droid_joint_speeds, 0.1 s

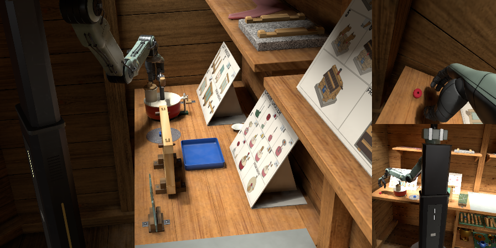R joints -47 33 66 1 -64 -1, 547 541 102, -2 -1 -100, 66 75 -2, 53, tips 19 20 149, 31 92 150, 8 92 150, -13 48 80. Torso joints 761. Base. Camera -329 -1539 954, 40 80 -44, 88 -47 -4

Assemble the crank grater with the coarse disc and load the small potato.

[-0.13, 0.22, -0.71, -0.11, 0.49, 0.20, 0.54, 0.000, 0.000, 0.000, 0.000, 0.000, 0.000, 0.000, 0.000, 0.000, 0.000, 0.000, 0.000, 0.000, 0.000, 0.000, 0.00]
